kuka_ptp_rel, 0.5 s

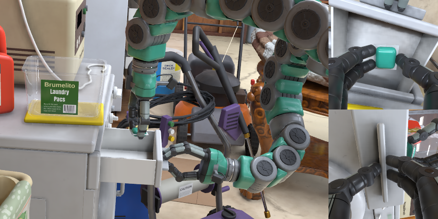R joints 5 27 29 36 -83 -33 -51, 641 -124 803, 96 25 14, -14 -3 99, 3, tips 0 -10 145, 12 10 146, -12 10 147. L joints -7 21 -13 7 12 29 -37, 717 -107 882, 2 -1 -100, -40 92 -2, 26, tips 0 25 145, 12 -18 147, -12 -18 147. Camera 497 1088 1379, 13 -93 -34, -98 -17 9

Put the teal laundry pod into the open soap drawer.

R: GRIP(0.0)
L: PTP_REL {A1 0.30, A2 1.78, A3 -0.68, A4 0.58, A5 -1.56, A6 -1.99, A7 0.73}
L: GRIP(10.5)
L: SET_thumb({thumb_x 0.0, thumb_y -2.3, thumb_z -0.4})
L: SET_middle({middle_x 0.0, middle_y 1.9, middle_z -1.4})
